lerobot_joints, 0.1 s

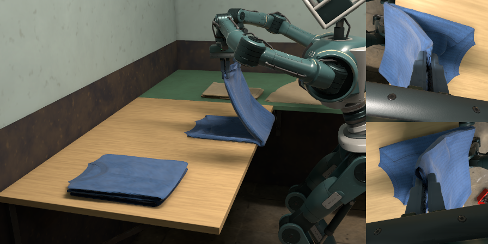R joints 112 29 -89 94 112 -102 -23, 436 -102 1066, -4 0 -100, -100 0 4, 5. L joints 113 31 -90 93 113 -101 -25, 439 111 1068, -4 -1 -100, 100 0 -4, 5. Torso joints 330. Base. Camera 61 1836 1489, 29 -90 -33, -95 -30 -3
{"right_j1.pos": 112.3, "right_j2.pos": 29.3, "right_j3.pos": -88.7, "right_j4.pos": 93.6, "right_j5.pos": 112.3, "right_j6.pos": -101.6, "right_j7.pos": -23.1, "right_grip.pos": 5, "left_j1.pos": 113.1, "left_j2.pos": 30.6, "left_j3.pos": -89.9, "left_j4.pos": 93.1, "left_j5.pos": 113.1, "left_j6.pos": -101.3, "left_j7.pos": -24.9, "left_grip.pos": 4, "t1.pos": 330.2, "forward.pos": 0.0, "left.pos": 0.0, "turn_left.pos": 0.0}

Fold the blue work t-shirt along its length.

{"right_j1.pos": 110.0, "right_j2.pos": 28.1, "right_j3.pos": -89.7, "right_j4.pos": 90.3, "right_j5.pos": 110.6, "right_j6.pos": -101.0, "right_j7.pos": -25.7, "right_grip.pos": 6, "left_j1.pos": 110.8, "left_j2.pos": 29.4, "left_j3.pos": -90.8, "left_j4.pos": 89.8, "left_j5.pos": 111.5, "left_j6.pos": -100.7, "left_j7.pos": -27.5, "left_grip.pos": 0, "t1.pos": 330.2, "forward.pos": -0.1, "left.pos": 0.0, "turn_left.pos": 0.0}
